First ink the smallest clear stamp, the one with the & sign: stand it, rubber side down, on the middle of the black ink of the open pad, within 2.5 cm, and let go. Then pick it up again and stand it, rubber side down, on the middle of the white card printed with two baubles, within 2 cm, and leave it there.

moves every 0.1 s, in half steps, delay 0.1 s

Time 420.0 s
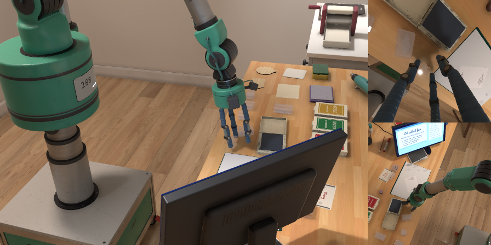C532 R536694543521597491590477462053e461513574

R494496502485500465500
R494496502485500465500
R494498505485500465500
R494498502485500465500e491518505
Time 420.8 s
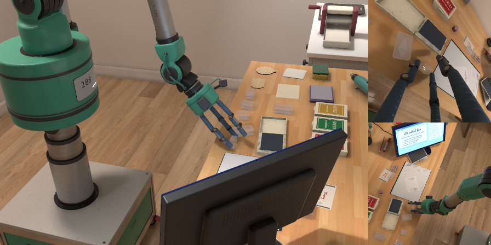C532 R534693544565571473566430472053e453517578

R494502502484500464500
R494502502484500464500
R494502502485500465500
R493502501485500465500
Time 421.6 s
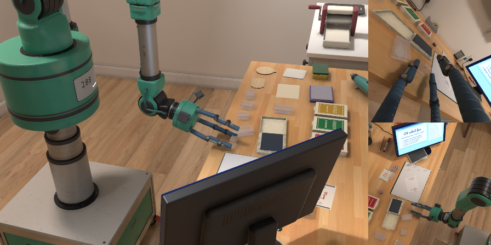C532 R532693545589524462522403491056e457546576

R496502501491500481500
R497502500495500488500
R500502500498500494500
hold
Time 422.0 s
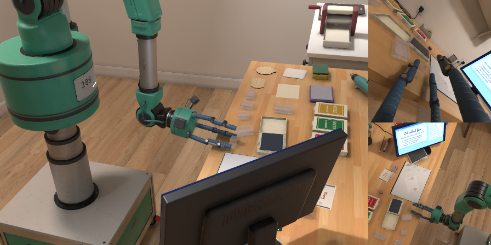C532 R531693545592511461510401495056e459557575

R500500500
hold
R500500500500500500478
hold
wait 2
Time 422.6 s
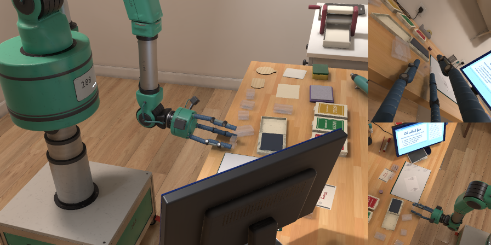C532 R531694545592511461510401496056e459558575

hold
hold
R500498500
R502494499
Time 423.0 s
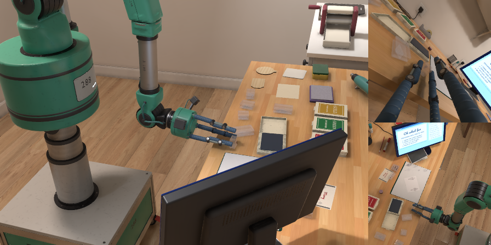C532 R531694545592511461510401496037e459558575

R503486500500500503500
R507474499504500507500
R513466499506500513500
R519466497509500519500
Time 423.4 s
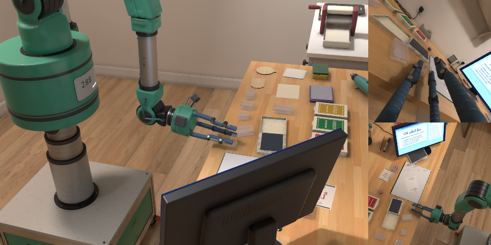C532 R532691545591513462512401495037e458553576

R524466497511498525507
R529470496512498529500
R530476498513498533500
R533484498513498536500
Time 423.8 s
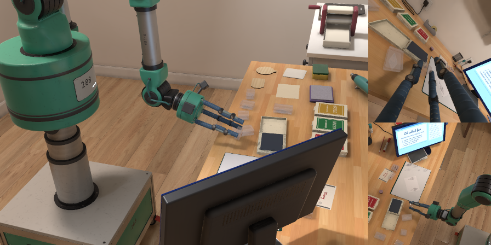C532 R536684544588531464529405488037e455534578

R531488496515498538500
R531494496516498536500
R533498498516498536500
R533502498513498536500
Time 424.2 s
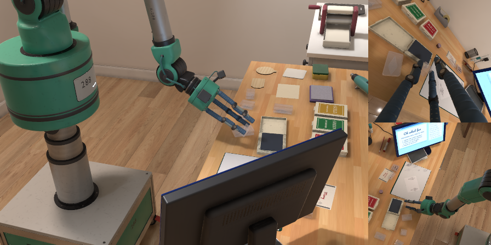C532 R543682544577556470552417479037e452518580

R533502498513498536500
R531502496513500536500
R531502496513500536500
R533504498516498536500
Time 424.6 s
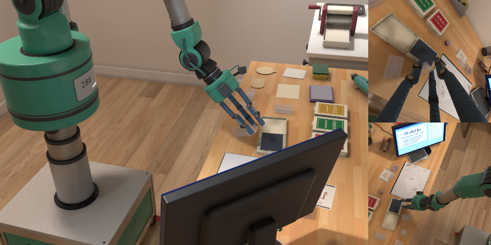C532 R550682543560577477572436473037e454511580

R531504496515498535500
R530504495513498536500
R531504499513498536500
R531506499515500535500
